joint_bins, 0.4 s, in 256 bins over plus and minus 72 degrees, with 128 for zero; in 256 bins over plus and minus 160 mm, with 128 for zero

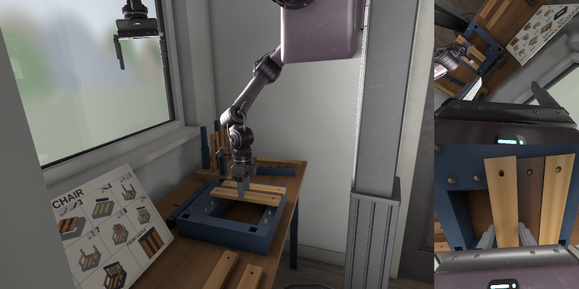R joints 50 1 -111 71 -56 -32 -31, 287 52 107, 0 0 -100, 16 -99 0, 50. L joints 138 36 -135 98 -73 35 99, 504 241 575, 0 0 -100, 68 73 0, 110. Torso joints 946. Base. Camera -117 788 546, 54 -79 -29, -83 -55 -7

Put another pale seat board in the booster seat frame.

127 127 127 125 130 129 126 94 128 128 128 128 128 128 128 255 128 128 128 128
